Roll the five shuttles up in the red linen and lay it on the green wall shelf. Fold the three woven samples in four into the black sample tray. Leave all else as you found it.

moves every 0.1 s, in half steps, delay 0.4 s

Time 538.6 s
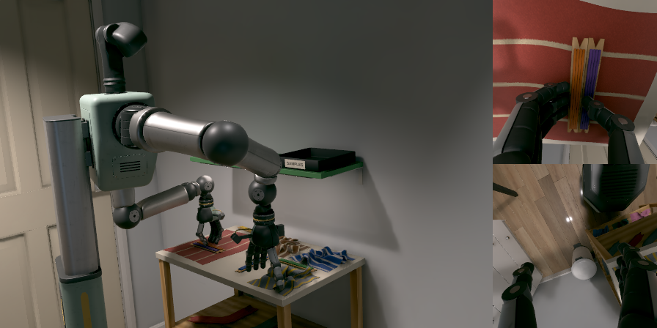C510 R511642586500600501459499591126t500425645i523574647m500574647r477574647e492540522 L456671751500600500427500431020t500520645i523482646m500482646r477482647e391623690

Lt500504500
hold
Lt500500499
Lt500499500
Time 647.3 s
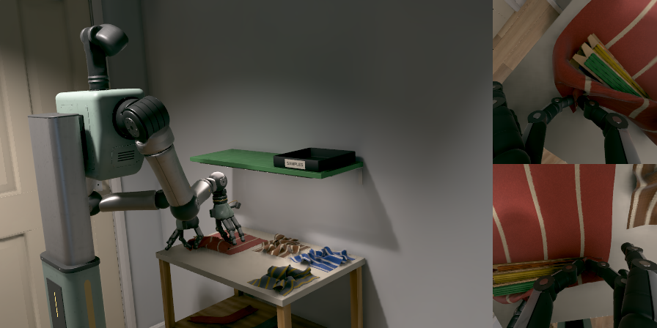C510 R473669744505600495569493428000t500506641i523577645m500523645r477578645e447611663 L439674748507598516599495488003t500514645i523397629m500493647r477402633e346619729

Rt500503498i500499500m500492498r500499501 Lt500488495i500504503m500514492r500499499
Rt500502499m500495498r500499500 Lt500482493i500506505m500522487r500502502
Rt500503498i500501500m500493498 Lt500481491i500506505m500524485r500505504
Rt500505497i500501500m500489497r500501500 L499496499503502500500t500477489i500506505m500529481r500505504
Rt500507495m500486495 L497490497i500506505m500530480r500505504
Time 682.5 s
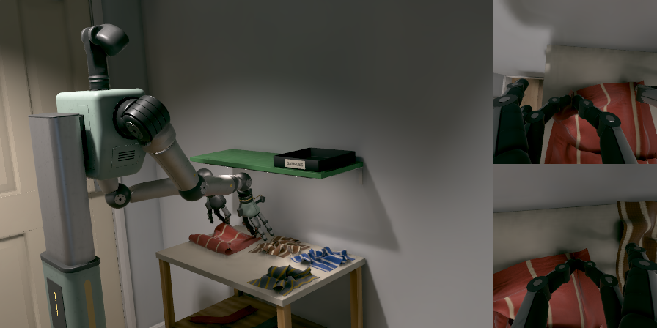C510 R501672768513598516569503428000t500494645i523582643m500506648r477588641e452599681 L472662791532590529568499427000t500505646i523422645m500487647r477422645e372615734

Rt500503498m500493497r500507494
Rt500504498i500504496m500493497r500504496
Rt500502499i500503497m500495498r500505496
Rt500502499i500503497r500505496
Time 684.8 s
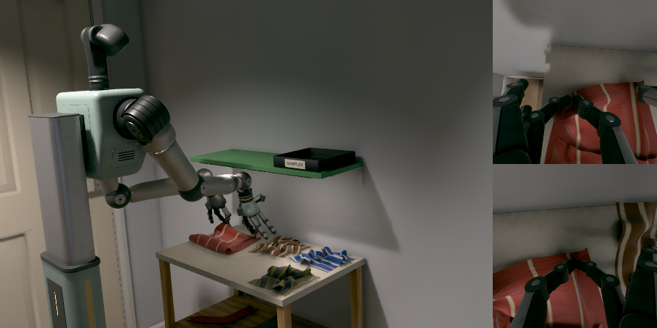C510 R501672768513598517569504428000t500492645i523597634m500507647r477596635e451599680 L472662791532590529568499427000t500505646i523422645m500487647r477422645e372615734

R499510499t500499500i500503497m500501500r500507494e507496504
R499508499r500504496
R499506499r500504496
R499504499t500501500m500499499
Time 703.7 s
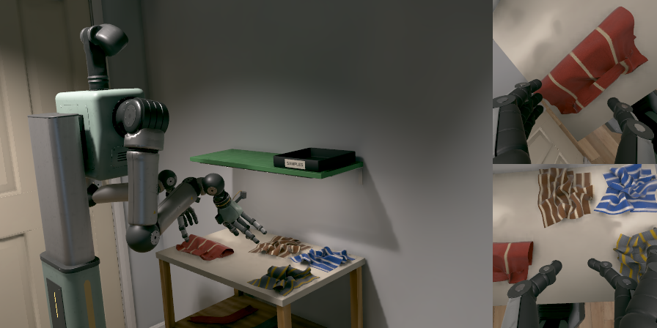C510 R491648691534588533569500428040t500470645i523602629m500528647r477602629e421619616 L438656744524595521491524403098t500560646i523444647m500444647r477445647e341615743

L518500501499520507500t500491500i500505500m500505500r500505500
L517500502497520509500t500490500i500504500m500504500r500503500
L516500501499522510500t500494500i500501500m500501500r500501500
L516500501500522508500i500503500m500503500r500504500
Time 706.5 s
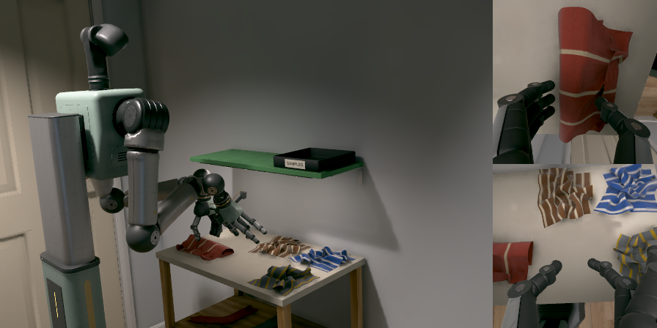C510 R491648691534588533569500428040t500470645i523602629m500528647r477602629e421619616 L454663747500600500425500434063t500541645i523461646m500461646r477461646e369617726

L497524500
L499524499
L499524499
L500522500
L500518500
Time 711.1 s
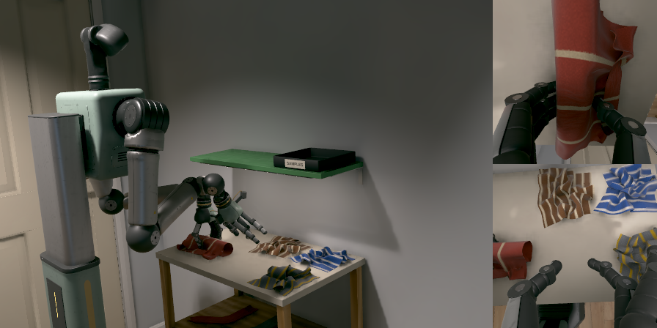C510 R491648691534588533569500428040t500470645i523602629m500528647r477602629e421619616 L454669747500600500425500434043t500532645i523471646m500471646r477471646e369617724

L496482496t500494499i500505500m500505500r500505500
L496484496t500495500i500505500m500505500r500505500
L496488496t500504502i500499501m500499501r500498501
Lt500502502i500500501m500501501r500500501
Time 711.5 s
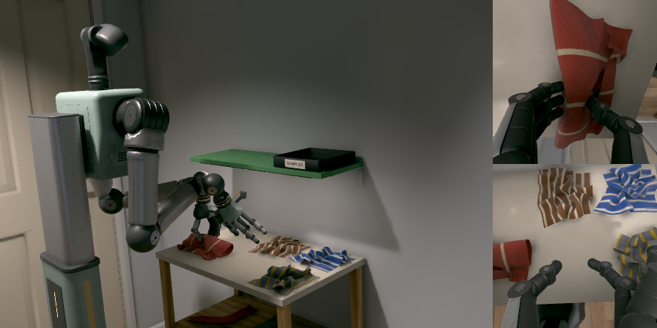C510 R491648691534588533569500428040t500470645i523602629m500528647r477602629e421619616 L453665746500600500425500434029t500524643i523477645m500477646r477476645e368617726

Lt500503502i500499501m500499501r500498501
Lt500497500i500502500m500502500r500502500
Lt500501501i500501500m500501500r500500501
Lt500497500i500502500r500503500
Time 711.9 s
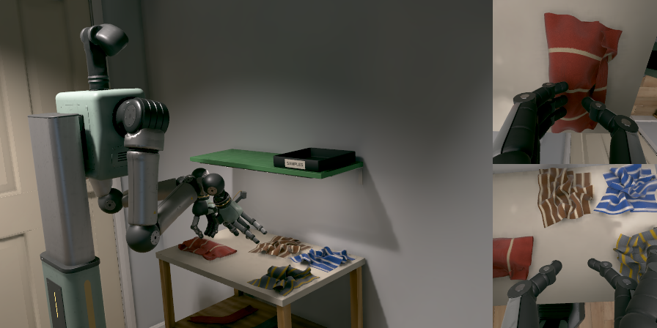C510 R491648691534588533569500428040t500470645i523602629m500528647r477602629e421619616 L453662746500600500425500434024t500521643i523480646m500480646r477479646e368617726

Lm500502500r500501500
Lt500498500m500501500r500502500 B497501500
Lt500498500i500501500m500502500r500502500 B486505500
Lt500500501m500499500r500501500 B471510500
Lm500499500 B459514500
Lm500499500 B452516500
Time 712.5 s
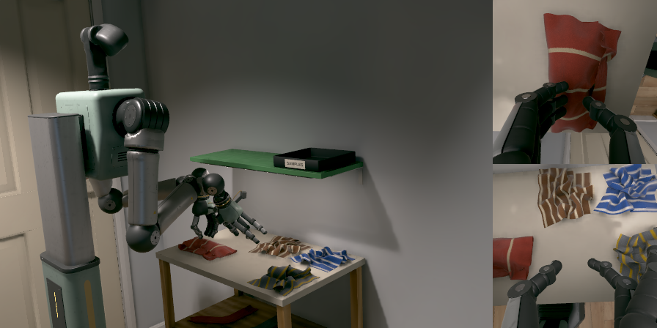C510 R491648691534588533569500428040t500470645i523602629m500528647r477602629e420619615 L453662746500600500425500434021t500520644i523482646m500482646r477481646e367617726

B451517500
Li500499500 B458515500
B472510500
B487504500
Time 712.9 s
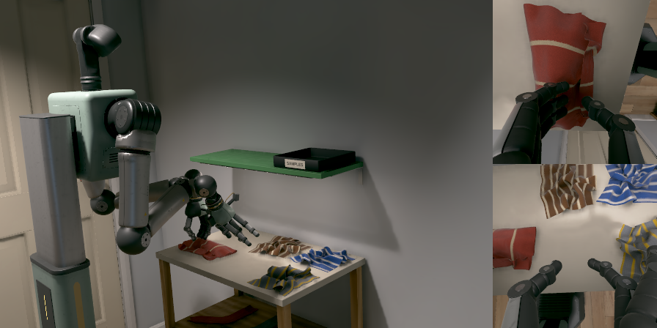C510 R478648685534588533569500428040t500470645i523602629m500528647r477602629e405619608 L440662740500600500425500434021t500520645i523482646m500482646r477482647e351618719

hold
hold
L503500500
hold
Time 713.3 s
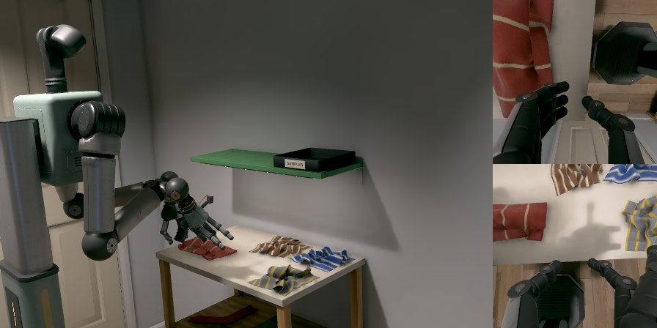C510 R461647678534588533569500428040t500470645i523602629m500528647r477602629e392619603 L423661733501600500425500434021t500520645i523482646m500482646r477482647e339617713

hold
hold
hold
hold
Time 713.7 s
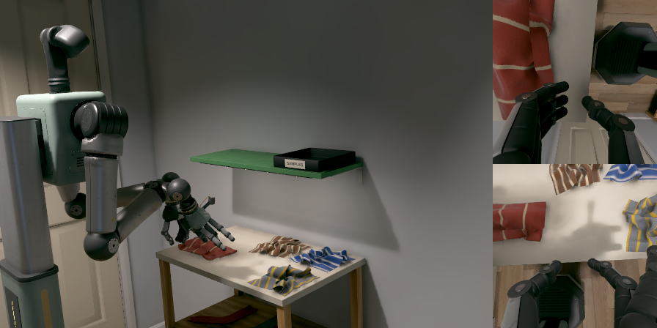C510 R464648679534588533569500428040t500470645i523602629m500528647r477602629e393619603 L425662733500600500425500434021t500520645i523482646m500482646r477482647e340617714

hold
hold
Lt500505502i500492503m500495502r500491503
Lt500520505i500473506m500479505r500473506
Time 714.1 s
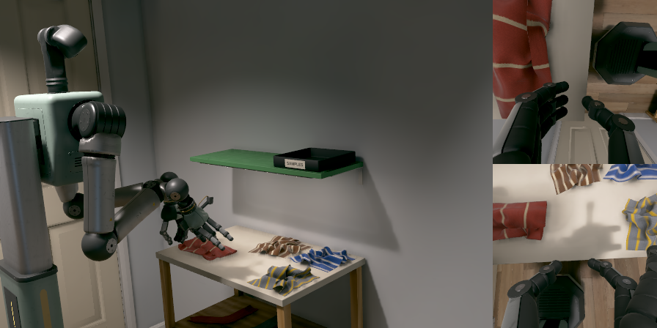C510 R463648678534588533569500428040t500470645i523602629m500528647r477602629e392619603 L424662733500600500425500434021t500520645i523482646m500482646r477482647e339617714

Lt500542504i500436495m500464504r500436495
Lt500545499i500431484m500453498r500431484
Lt500538495i500447479m500464496r500447479
Lt500521495m500478495r500474484
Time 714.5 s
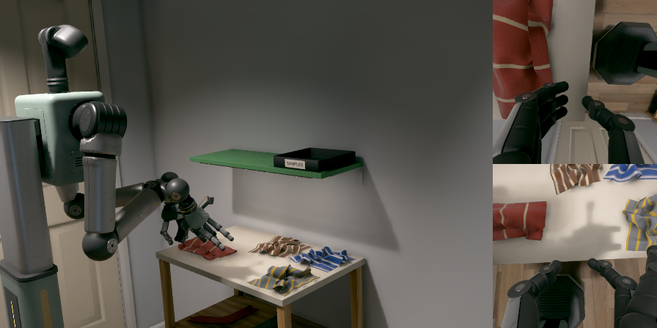C510 R463648678534588533569500428040t500470645i523602629m500528647r477602629e392619603 L424662733500600500425500434026t500522646i523477648m500479648r477477648e339617714

Lt500512496i500489491r500489491
Lt500506498i500494495
Rt500499500m500501500 Lt500503498m500500499r500496496
R502498504497496500500t500496500m500504500 L499498504t500498499m500504500
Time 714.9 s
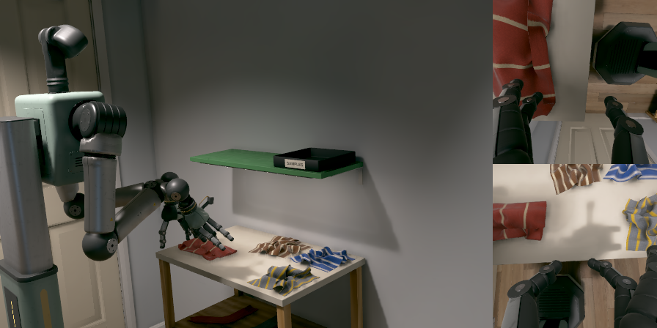C510 R463648678534588533569500428040t500470645i523602629m500528647r477602629e392619603 L424662733500600500425500434118t500567648i523406636m500431649r477405636e339617714

R503498508494490500500t500492500m500508500 L500494508t500494499m500507500
R509500514492484500500t500490500m500510500e555498485 L501492514t500491500m500509500
R509500519489480500500m500507500 L502492518t500490500m500510500
R509500525487476499500 L501492523499498499500t500491500m500511500
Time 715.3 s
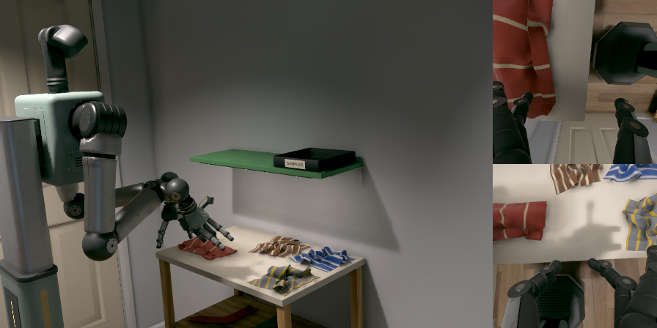C510 R463648678534588533569500428040t500470645i523602629m500528647r477602629e396619602 L424662733500600500425500434126t500574645i523397629m500427647r477401633e339617714

R511498529486472498500 L502492524t500493500m500511500
R510500531484470499500 L504492525t500494500m500511500
R511500529484472499500 L504492525500498500500t500494500m500511500
R510500531486472501500 L504494525t500493500m500511500
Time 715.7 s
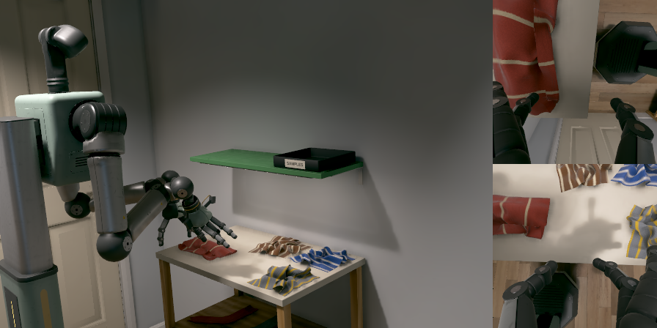C510 R465648682530591530578495438058t500461645i523602629m500537647r477602629e409619600 L425660737500600500425500434107t500564645i523397629m500439647r477402633e341617715

R508502532486472501500 L504496523499500499500t500492499m500511500
R508502532484472499500 L505496524t500492499m500505500
R507502531484472499500 L505494524500498500500t500491500m500504500
R507502534486472501500 L505496524500498500500t500491500
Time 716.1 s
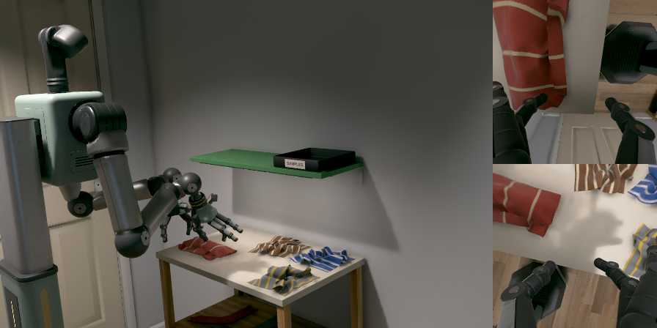C510 R468649689524594525590489457060t500460645i523602629m500538647r477602629e419618605 L426659742500600499426500433087t500557646i523397629m500452647r477402633e343616716

R506502535489472500500 L504498523499498499500t500495500m500501500
R504502534490470502500 L505498521t500500499i500501501m500507499r500496497
R503504535492468503500 L506496522t500501500i500501500m500501500r500496496
R503506538494470503500 L506496522500500500500t500497500r500496496
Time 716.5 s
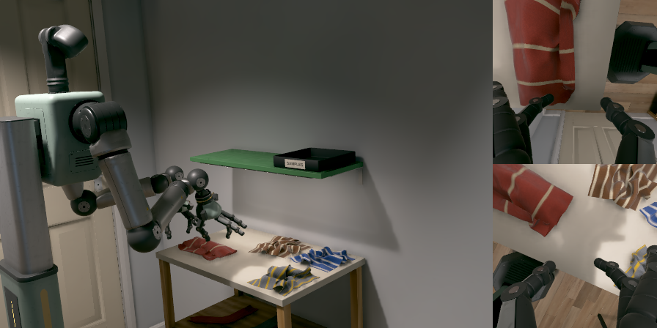C510 R470650696519596519597485479060t500460645i523602629m500538647r477602629e424617614 L428658748501600498426499432071t500548645i523397629m500460647r477402633e346615717

R503506541494470503500 L506498522497498500500t500498500m500501500r500498498
R503506541494468503500 L508500521t500494500i500499499m500508499r500501501
R501508540493470504500 L509500519t500498500i500496496m500499500r500499499
R500510541492470503500 L509502519t500497500i500498498
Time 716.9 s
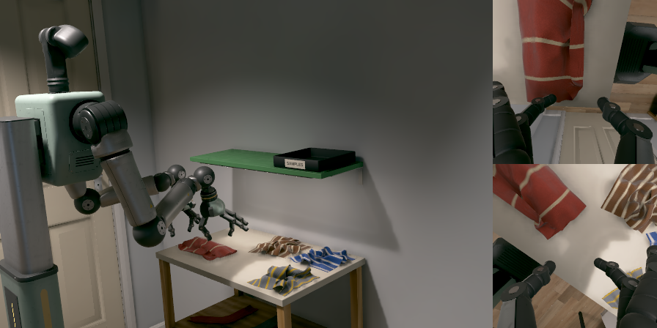C510 R471651704513598515599486503060t500460645i523602629m500538647r477602629e424617625 L429658753501600497427499432065t500545645i523399631m500463647r477399631e349614718

R501510540493468502500 L508506521r500499499
R501512537494470503500 L508506521500500497500
R500514535494470503500 L509508519i500498498
R500516533494468503500 L509510519i500497497
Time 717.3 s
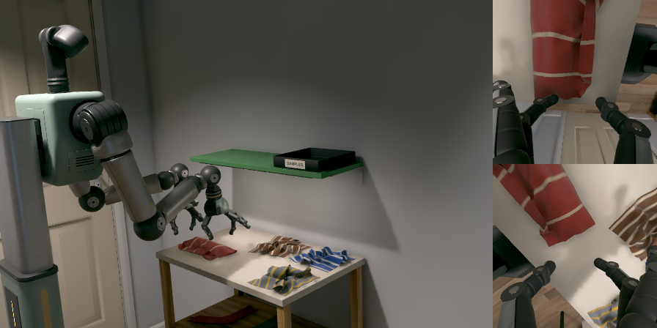C510 R472654713506599512596491527060t500460645i523602629m500538647r477602629e423615636 L432659758501600496427498431059t500542645i523402633m500465646r477398630e353612719

R501518531494470503500 L511512518
R501522523493474504500 L509512517
R501524517494476503500 L508510512499500499500i500495496
R500522511497482503500 L505506510
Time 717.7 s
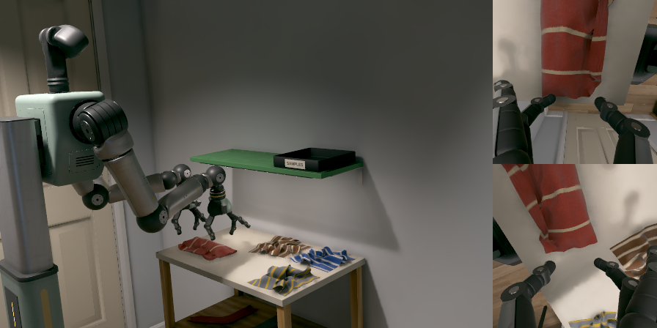C510 R472657722501600508587495550060t500460645i523602629m500538647r477602629e423611646 L434661763502600496427498431061t500540645i523404635m500462647r477398629e356610720

R499516507499488501500 L503502506i500496497
R500506503 L501500501i500496496
R500500500500498500500 L500500500i500496497
hold
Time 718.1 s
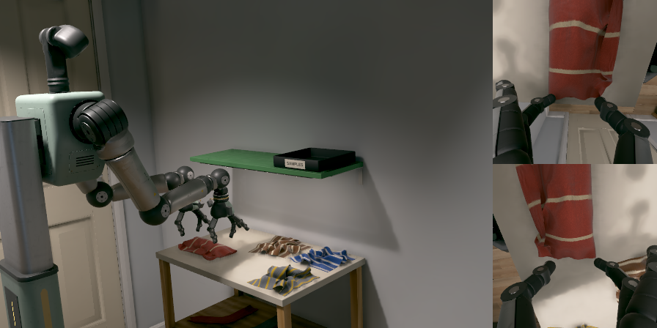C510 R472663727496600503575501566060t500460645i523602629m500538647r477602629e423608653 L436664766502600495427498431061t500540645i523403634m500462647r477398629e359609721

L499498499
hold
hold
R497502497 L499502499
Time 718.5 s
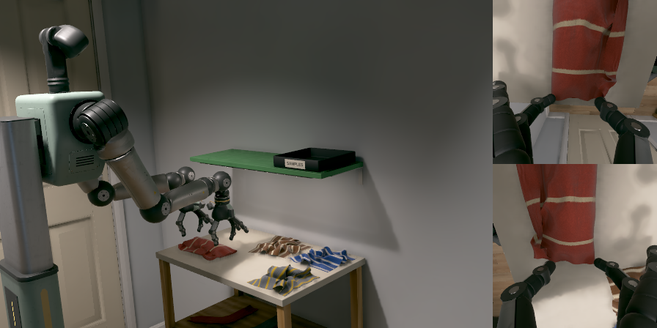C510 R472665727495600503572502569060t500460645i523602629m500538647r477602629e424608654 L437664767503600495427498431061t500540645i523399630m500462647r477398629e360608721

R497506497 L499506499
R497512497 L499512499
R497516497 L497516497
R497518497 L497516497
R497518497 L500516497
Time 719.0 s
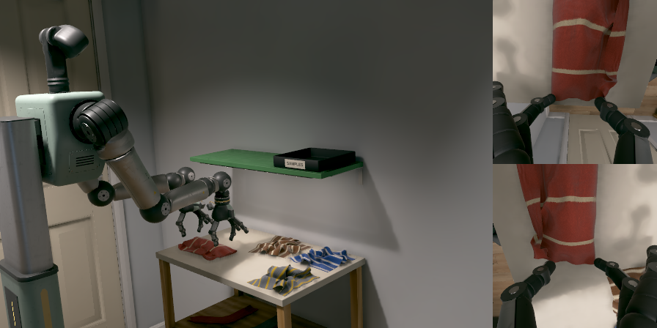C510 R472666727495600503572502569060t500460645i523602629m500538647r477602629e423608654 L437665767503600495427498431061t500540645i523398629m500462647r477398629e360608721

R497518497 L500518497
R497516497 L499518499
R498514496 L497514500
R498512496 L497512497
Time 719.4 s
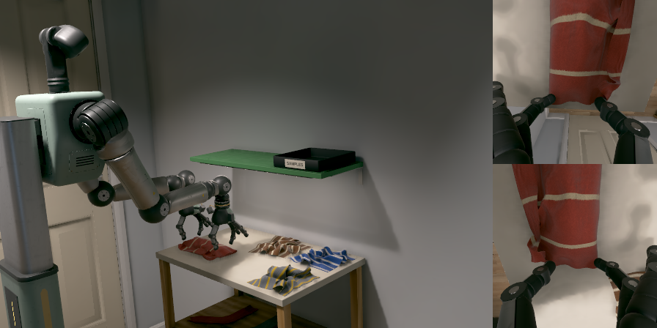C510 R472670727495600502572502569060t500460645i523602629m500538647r477602629e422608654 L437669767503600495427498431061t500540645i523398629m500462647r477398629e360608720

R497510497 L497508497
L499504499
R497502497
R499500499 L499500499
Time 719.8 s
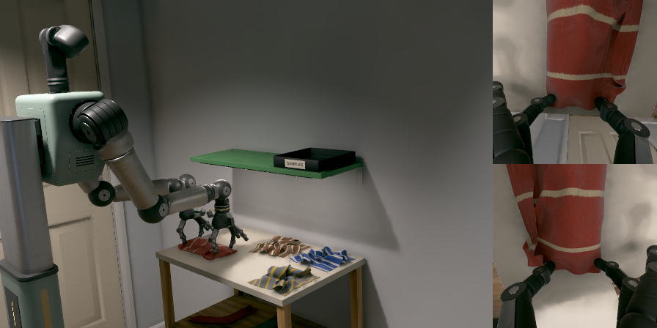C510 R471673727495600502572502569060t500460645i523602629m500538647r477602629e422608654 L437673767503600495427498431061t500540645i523398629m500462647r477398629e361608719

hold
hold
hold
hold
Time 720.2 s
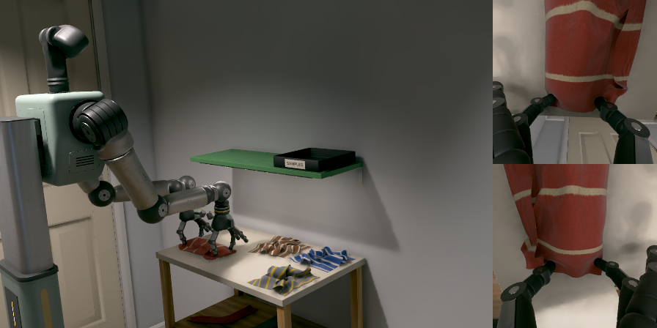C510 R471674727495600503572502569060t500460645i523602629m500538647r477602629e421608654 L437674767503600495427498431061t500540645i523398629m500462647r477398629e361608719

R499502499 L499502499
R499506499 L499504499
L499504499
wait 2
R499500499t500501500m500499500 L497502497m500500501
R497500497t500504500m500496500 L496502496t500496500m500504500
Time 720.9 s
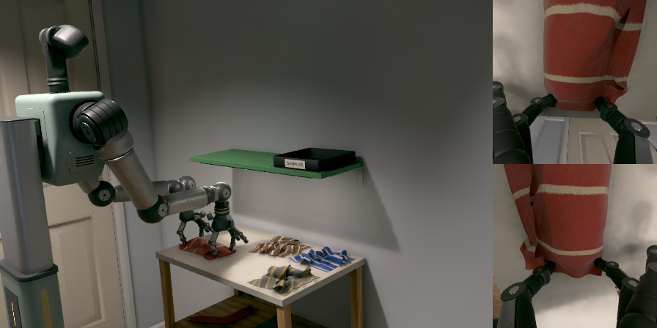C510 R471675726495600502572502569060t500460645i523602629m500538647r477602629e421608654 L437674767503600495427499431061t500540645i523398629m500462646r477398629e361608719

R496500496t500505500m500495500 L494502495t500495500m500505500
Rt500505500m500495500 L494502495t500495500
R496500496t500505500m500495500 L494502495t500495500m500505500
Rt500505500m500495500 Lt500495500m500505500
R498500496t500505500m500495500 L493502496t500495500
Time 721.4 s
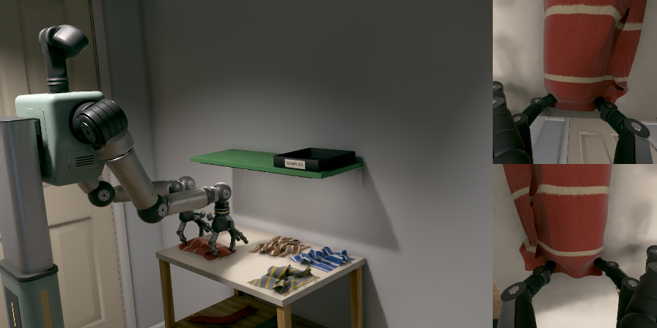C510 R471675726495600502572502569057t500462645i523602629m500536647r477602629e421608654 L436674767503600495427499431059t500539645i523398629m500462646r477398629e360609719

R498498496t500506500m500495500 Lt500495500m500505501
R496498496t500506500m500495500 L494502495t500495500
R496500496t500506500m500495500 L494502495t500495500
Rt500506500m500495500 L493502496t500494500m500505500
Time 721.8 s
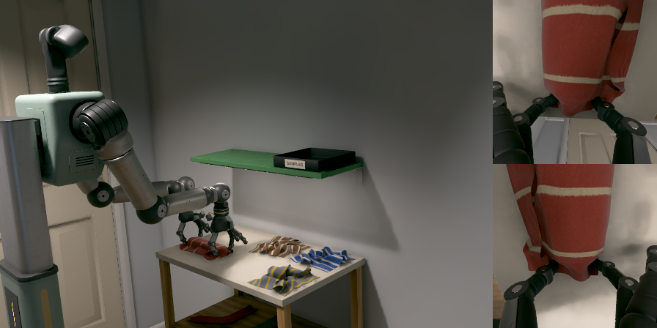C510 R470676726495600502572502569047t500466645i523602629m500531647r477602629e421609653 L436674766503600495427499431051t500534645i523398629m500466646r477398629e360609719

R497500497499500501500t500506500m500494500 L493502496t500494500m500506500
R497500497t500506500m500494500 Lt500494500
R497500497t500506500m500494500 L494502495t500494500m500505500
R496500496t500506500m500494500 L494502495497500503500t500494500m500506500
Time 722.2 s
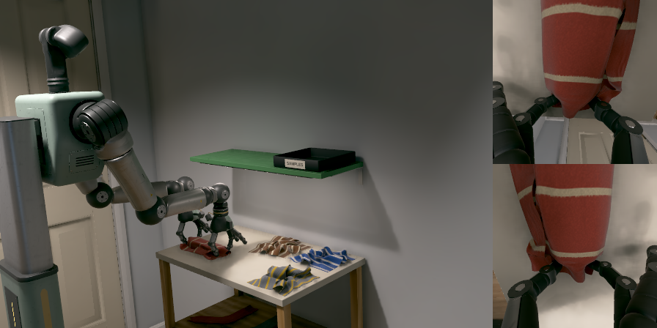C510 R470676725495600503572502569037t500472645i523602629m500526647r477602629e420609653 L435674765503600495427499431044t500529645i523398629m500468647r477398629e359609718

R496500493t500506499m500494499 L493502496t500494500
Rt500506499m500493499 L493504496t500494500m500506500
R496500496t500506499 L494504495t500494500m500505500
R496500496499500501500t500505500m500494500 L494502495t500494500m500505500
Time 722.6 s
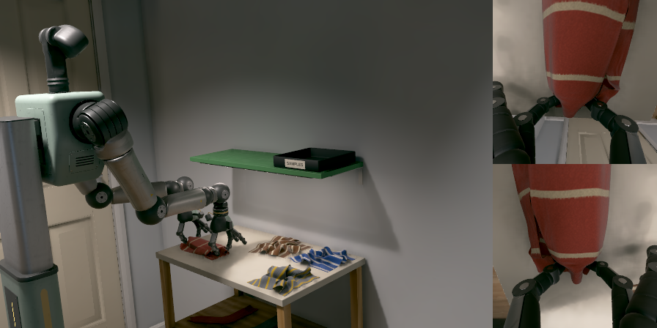C510 R470675725495600502572502569026t500478645i523602629m500522647r477602629e420609653 L435674765503600495427499431034t500523645i523398629m500471647r477398629e359610718

Rt500505500m500494500 L493502496t500494500m500505500
R497500497t500505500m500494500 L493504496499500501500t500494500m500506500
R496500496t500505500m500493499 Lt500493500
Rt500506500m500493499 Lt500493499m500501500
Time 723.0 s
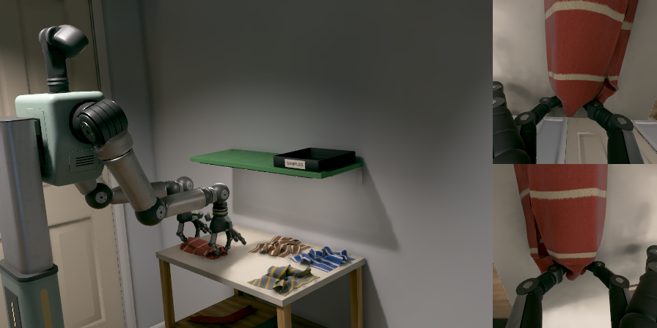C510 R469675724495600502572503569016t500483645i523602629m500517647r477602629e420610652 L434674764502600494427498431024t500517645i523398629m500475647r477398629e358610718

Rt500506500m500492499 Lt500493499
Rt500507500m500497499 Lt500494497m500508497
Rt500506497m500490496 Lt500486493i500505504m500522492r500504504
Rt500515493i500498502m500476489r500497503 Lt500479488i500506505m500533485r500506505
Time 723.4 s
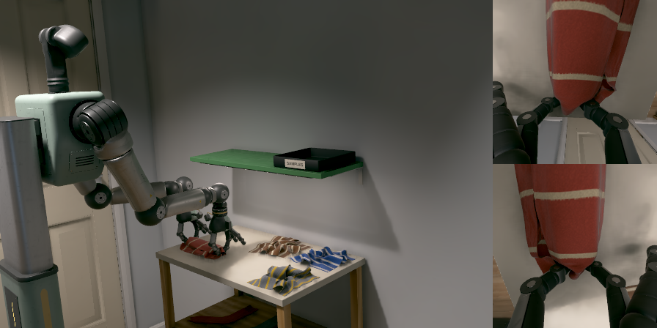C510 R469675724494600502572503569009t500487645i523602629m500514648r477602629e420610652 L434674764502600494427497431017t500512646i523398629m500477647r477398629e358610718

Rt500521488i500495504m500466481r500495504 L499500499t500480488i500506505m500530485r500506505
Rt500523487i500494505m500464478r500494505 Li500506505r500506505
Ri500494505r500494505 Li500506505r500506505
Ri500494505r500494505 Lt500483490i500507505r500507505
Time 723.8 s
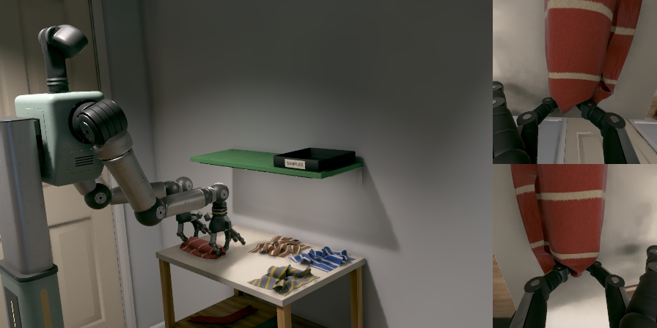C510 R469675724494600501572503569004t500491646i523602629m500512647r477602629e420610652 L433674764502600494427497431002t500505643i523400631m500486644r477399630e358610718

Ri500493505r500493505 Li500507504
Ri500493504r500493504 Li500504503r500504502
R499498499i500493504r500493504 L499498499i500505503r500505503
R497494497i500493504r500493504 L497494497i500505503r500506503
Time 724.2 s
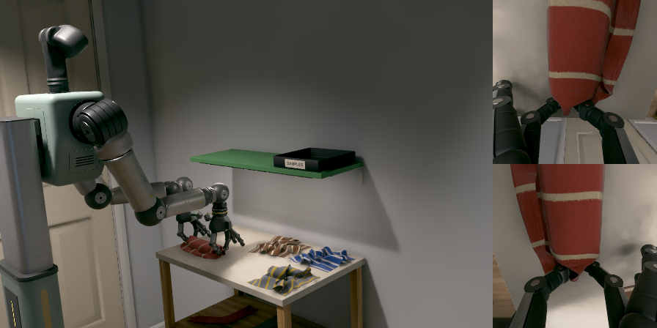C510 R469675724494600501572503569001t500492645i523596634m500510647r477596635e420610652 L433674764502600494427497431000t500504643i523407637m500486644r477406637e358610718

R497488497i500493504r500493504 L497486497i500502501m500527487r500506503
R497482497i500494503r500493504 L497480497i500502501r500505502
R497478497i500494503r500493503 L499478499i500502501r500505502
R499478499i500495503 L499480499t500482490r500505502
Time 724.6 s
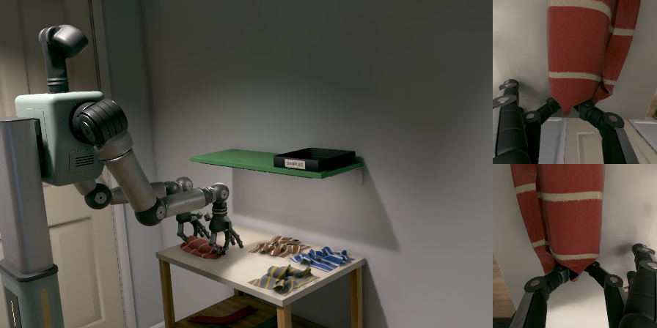C510 R469675724494600501572503569001t500492645i523588640m500510647r477587640e420610651 L433674764502600494427497431000t500504643i523413641m500487644r477413641e358610718

R499478499 L499478499i500502501m500527486
R499478499i500498501 L497478497
R497482497 L497482497
R497484497499500501500 L499484499t500481489i500501500
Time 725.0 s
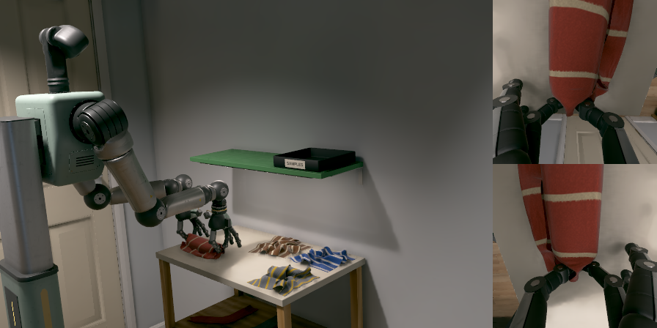C510 R468671724494600501572503569001t500492645i523580644m500510647r477579644e420610650 L433670763501600494427497431000t500504643i523416643m500487644r477420644e357611718

R499488499 L499488499
R499492499 L499492499i500502501
Li500503501
hold
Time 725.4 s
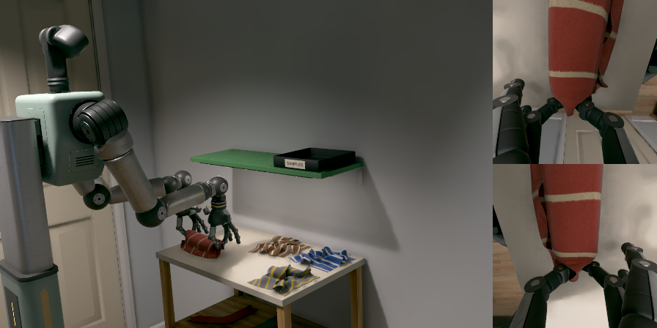C510 R468668723494600501572503569001t500492645i523577645m500510647r477577645e421610650 L433667763502600494427497431000t500504643i523418644m500487644r477422645e356611719

R499498499
Li500501500
hold
hold
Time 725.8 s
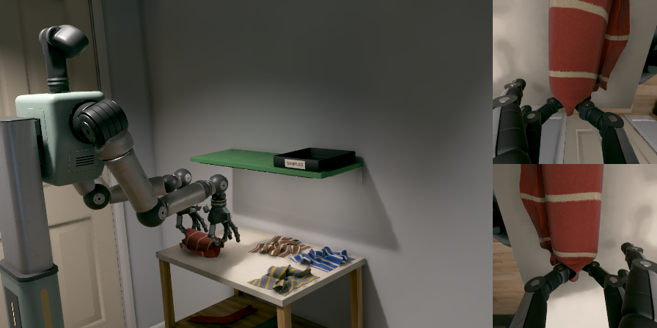C510 R468666723494600501572504569001t500492645i523577645m500510647r477577645e421610650 L433665763502600494427497431000t500504643i523421645m500487644r477422645e356611719

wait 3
R497488497501500499500 L497488497
R494478497503500497500 L496478496503500497500
R493470496504500496500 L494470495504500496500
R491464495505500494500 L493464493504500496500
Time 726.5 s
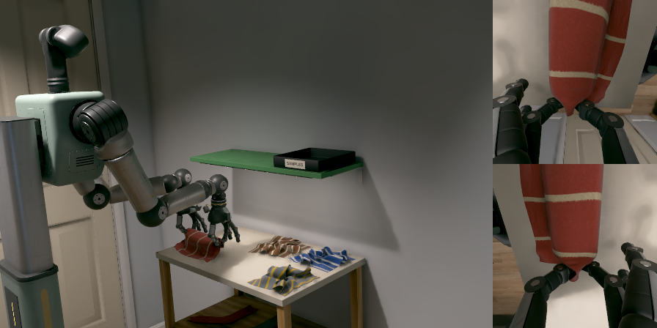C510 R468666723494600501572504569001t500492645i523577645m500510647r477577645e421610650 L433665763502600494427497431000t500504643i523422645m500487644r477422645e356611719

R491456495505500494500 L494458495505500494500
R494454495505500494500 L496454493505500494500
R496454496505500494500 L496452493505500494500
R496452496508500494500 L497452494507500493500
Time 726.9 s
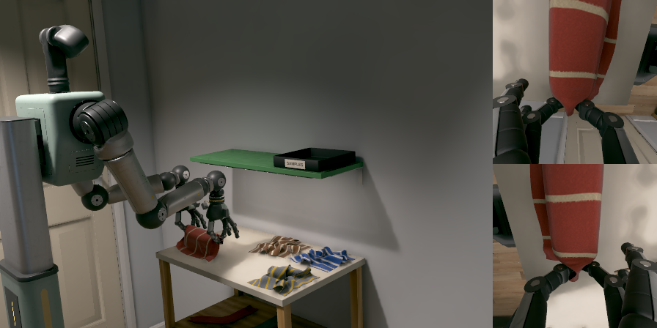C510 R467660723497600504572500569001t500492645i523577645m500510647r477577645e421612647 L432660762504600496427500431000t500504643i523422645m500487644r477422645e353612719

R497450494510500493500 L496452496508500491500
R497452494511500491500 L497450494510500490500
R497452494510500490500 L498450493508500488500
R498452493510500490500 L498452496508500488500
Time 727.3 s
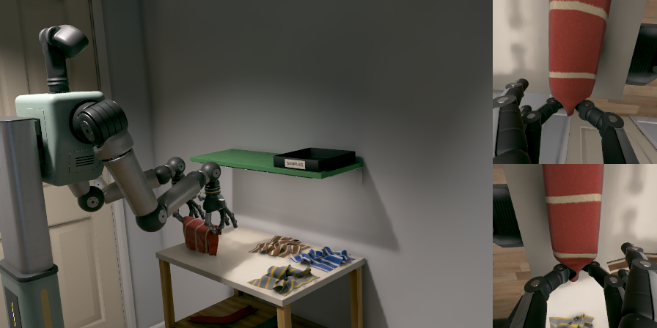C510 R467650722502600509572493569001t500492645i523577645m500510647r477577645e422613643 L432649762509600501427508432000t500504643i523422645m500487644r477422645e350613720

R498452493511500491500e515500484 L500452494508500488500
R498452493511500491500 L500452494510500490500
R498452496511500491500 L498454496510500490500
R500452494511500491500 L498452496508502488500e492498517
